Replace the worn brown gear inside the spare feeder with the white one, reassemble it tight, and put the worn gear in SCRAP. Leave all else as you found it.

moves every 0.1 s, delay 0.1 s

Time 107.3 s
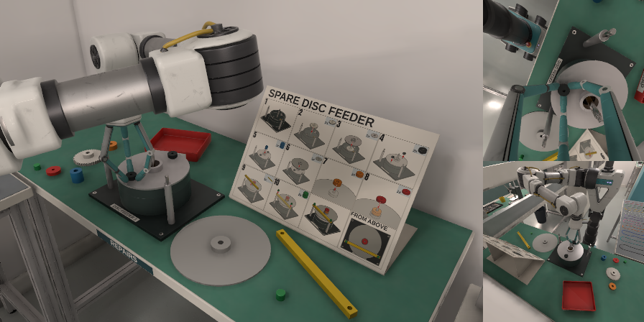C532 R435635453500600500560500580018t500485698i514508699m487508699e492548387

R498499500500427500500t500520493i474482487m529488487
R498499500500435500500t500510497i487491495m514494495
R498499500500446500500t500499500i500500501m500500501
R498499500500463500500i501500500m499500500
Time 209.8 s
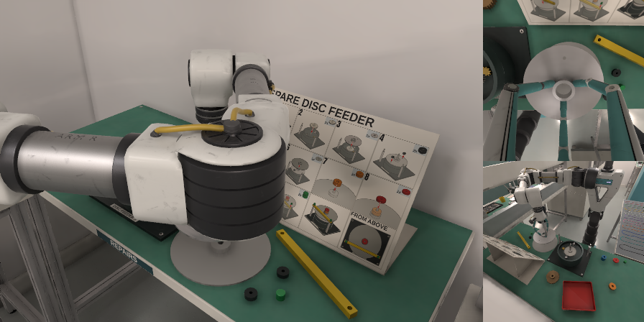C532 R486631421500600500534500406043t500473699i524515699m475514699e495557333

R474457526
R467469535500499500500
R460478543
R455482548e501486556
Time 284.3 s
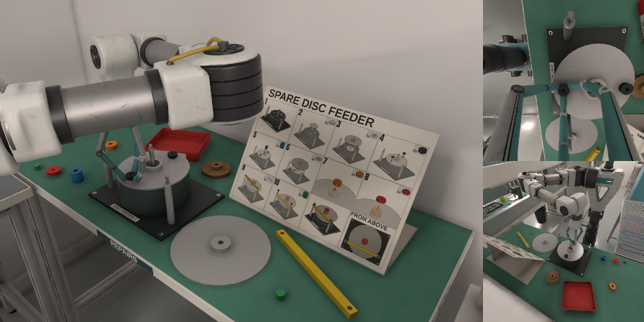C532 R435635453500600500597500523019t500484698i514507699m486508699e492554386

R499498500500572500500
R499499500500573500500e500498498
R499499500500573500500
R499498500500573499500
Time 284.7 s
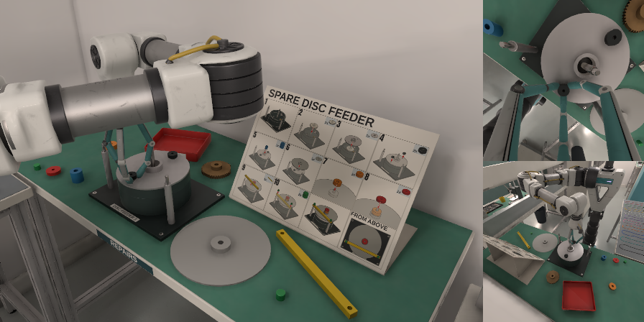C532 R435635453499600500583501444019t500484698i514508699m486508699e492553386

R499498500500573500500
R499499500500573500500e501497497
R499499500500573500500
R499499500500573500500i480491492
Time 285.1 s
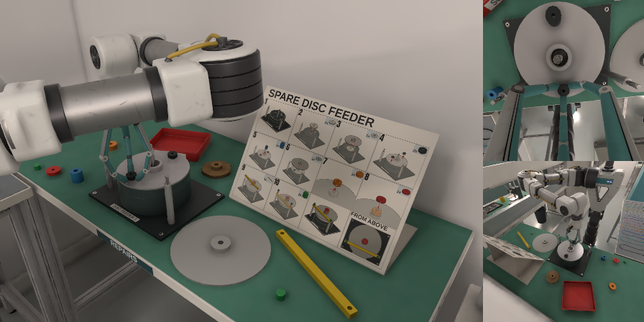C532 R435635453500600501513501401019t500484698i514508699m486508699e492552386

R499498500499573500500
R499498499499573500500
R498499499500572500500e500496498
R498499499500572499500
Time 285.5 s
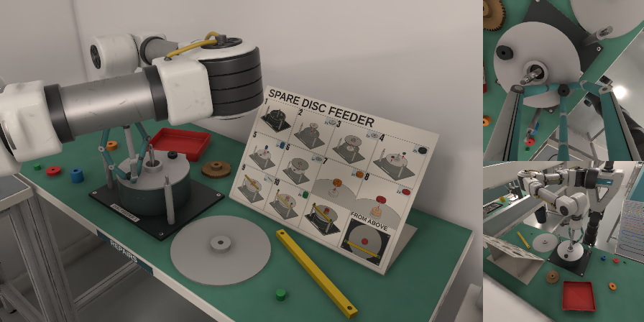C532 R435635453500600500435500424019t500484698i514508699m486508699e492552386

R498499499500572499500
R498499500500573500500
R498498500500573500500e501498498
R498498500500571500500t500509497i485493495m513493495
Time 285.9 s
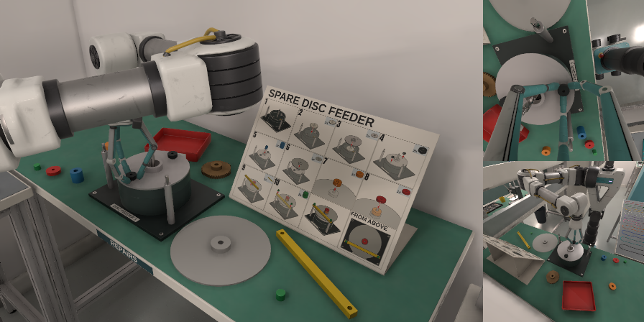C532 R435635453500600500400500497019t500484698i514508699m486508699e492550387

R498499500500561500500t500503499i495498498m504498498
R498499500500548500500t500499500i500501500m499500500
R499499500500530500500t500499500i501501500m499501500
Rt500499500i501501500m499501500
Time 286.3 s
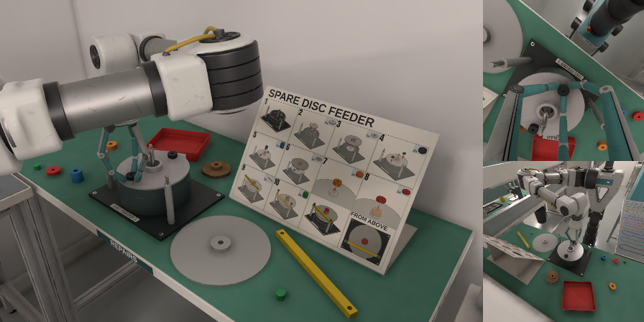C532 R435635453500600500420500560022t500482699i515508699m484509699e492550387

Rt500498500i502502500m498501500
R498499500t500496500i503503500m497502500
Ri503503500
Rt500499500i502501500m498501500
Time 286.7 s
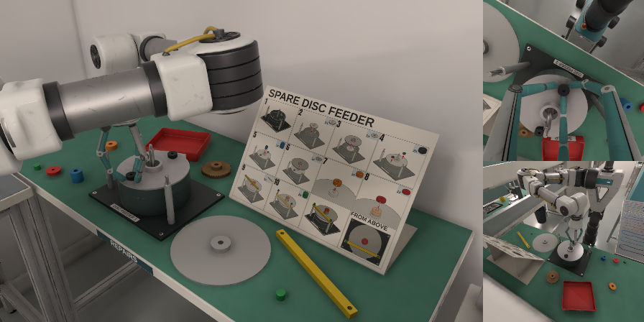C532 R435635453500600500425500566029t500479699i518511699m482510699e492550387

R498499500500488500500t500502500i500499500m500499500
R499499500500466500500t500501500i500499500m500499500e501499497
R499499499500445500500m500500501
R499499499500433500500t500499500
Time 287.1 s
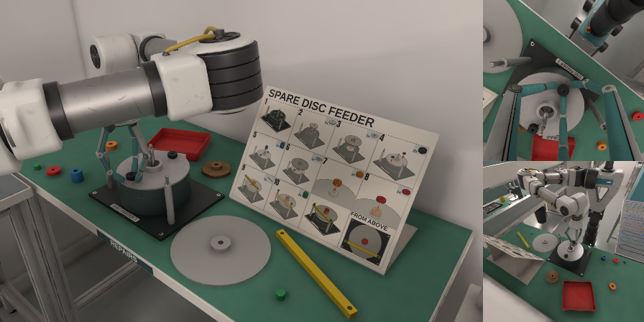C532 R435635453500600500413500549030t500479699i519511699m481510699e492550387

R498499499500429500500i501501500m500501500
R498499500500428500500t500499501e501503498
R498499500500428500500
R499499500500427500500
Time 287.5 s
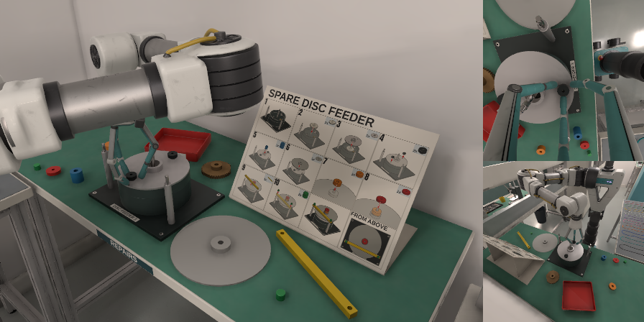C532 R435635453500600500404500470031t500478699i520511699m481511699e492550387

R499499500500427500500
R499499500501427500500e502501495
R497499501501427500500
R497499501501427500500
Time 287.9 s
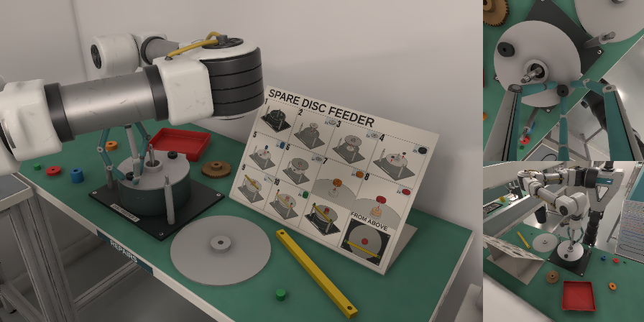C532 R435635453500600500458500409032t500478700i520511699m481511699e492551386

R498499500500428500500
R499499500500428500500
R499499499500428500500e501502497
R499499500500427500500
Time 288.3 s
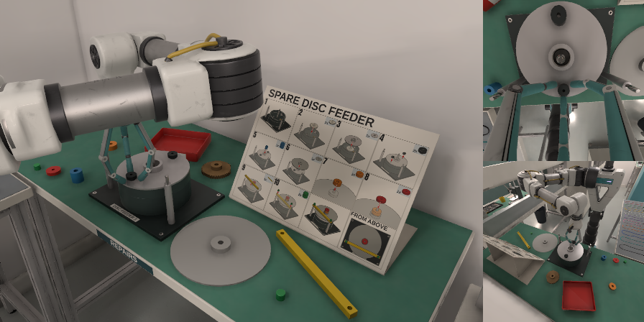C532 R435635453500600500539500408032t500478700i520511699m481511699e492552387

R499499500500427500500
R499499500500427500500
R499499500500427500500e502503496
R498499499500428500500
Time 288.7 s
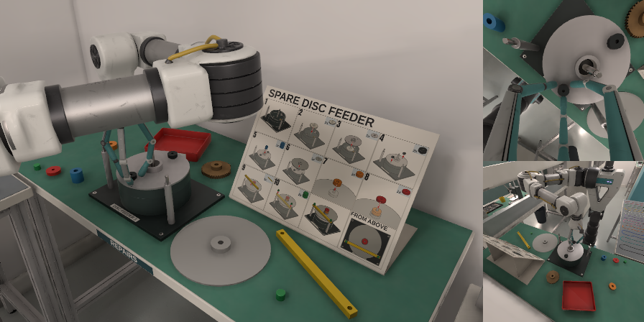C532 R435635453500600500595500468032t500478700i520511699m481511699e492553387

R498499500500428500500
R498500500500427500500i501500501e501500497
R499499500500427500500
R499499499500427500500
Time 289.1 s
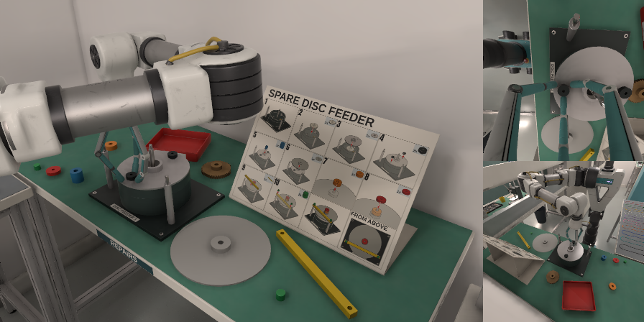C532 R435635453500600500587500549032t500478700i520512699m481511699e492554386

R499499500500427500500
R499499500500427500500
R498499500500434500500t500506500i495497500m504498501
R498499500500445500500e501501498
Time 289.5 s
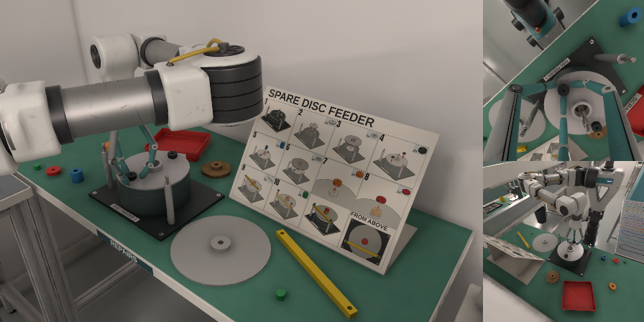C532 R435635453500600500522500598031t500478700i519512700m481511699e493554386

R498500500500461500500t500506500i495497500m504498500
Rt500502499i498498499m502499499
Rt500508497i492494496m509496496
Rt500513495i485490493m517492493
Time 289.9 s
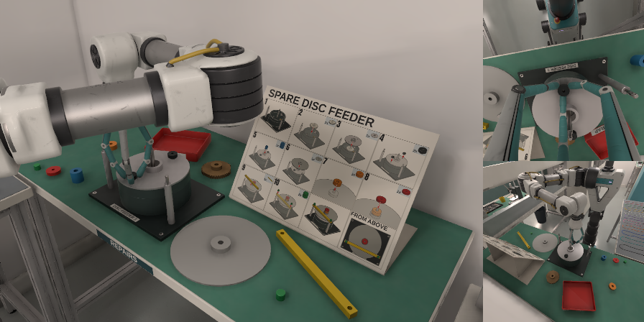C532 R435635453500600500480500598022t500483700i515509700m484508699e493554386

hold
Rt500509497i489492496m513495496
R498498500500503500500t500510496i487491495m515495495
R498498500500523500500t500512496i486490494m516494495
R498498500500545499500
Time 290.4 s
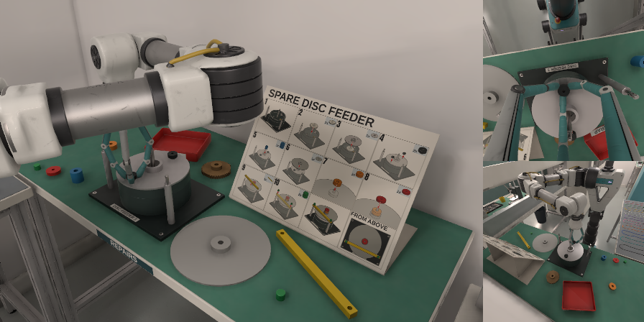C532 R435635453499600500481500598020t500484698i514509699m485507698e493554386

R498499500500562499500i485490494e500498499
R498499500500569500500t500513496i483490493m516492494
R498499500500572500500
R498499500500573500500t500514496i481490493m517491494e501498497
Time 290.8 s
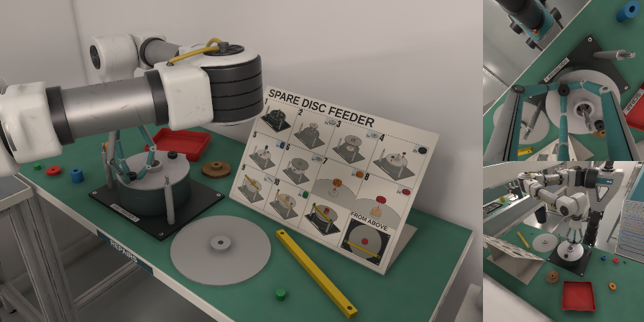C532 R435635453500600500548500588019t500484698i515508699m486508698e492554386

R498499501500573500500t500515495i480490492m518490493
R499499501500573500500
R499499501500573500500
R499499500500573500500t500517494i478488490m521489491e500498498
